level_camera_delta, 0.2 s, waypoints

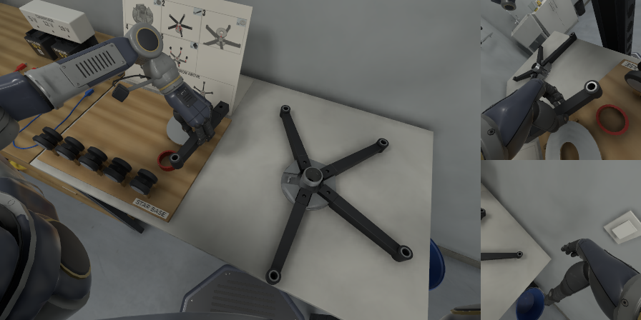R 489 258 288, 0 100 0, 16 0 99, 96, tips 15 -12 123, 21 106 124, 4 106 125, -13 107 122, -28 104 102. L -116 491 376, 0 100 0, -82 0 57, 18, tips 13 -30 124, 21 -63 125, 2 -63 125, -10 -43 56, -22 -42 51. Base. Head 9 58. Camera 573, 0 85 53, 100 0 0

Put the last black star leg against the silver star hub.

R500500500 L518500491500526500485t503462482i499521492m503521489r500501501l500500500 B500500500
